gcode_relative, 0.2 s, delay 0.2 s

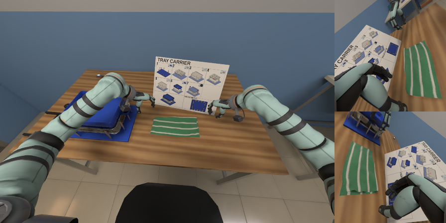R 496 -202 131, 0 0 -100, 70 71 0, 25, tips 13 21 104, 18 58 105, 3 58 106. L 493 139 156, -1 -1 -100, -62 79 0, 62, tips 13 -3 105, 18 -77 106, 4 -77 105. Base. Head 4 44. Camera 140 6 582, 62 5 -78, 7 -100 -1

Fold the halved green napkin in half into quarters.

T1 G91 G1 X0.0 Y0.0 Z0.0 A0.0 B0.0 C0.0 S24.3
T2 G91 G1 X-1.5 Y-29.6 Z-14.8 A0.2 B0.1 C-7.4 S64.4
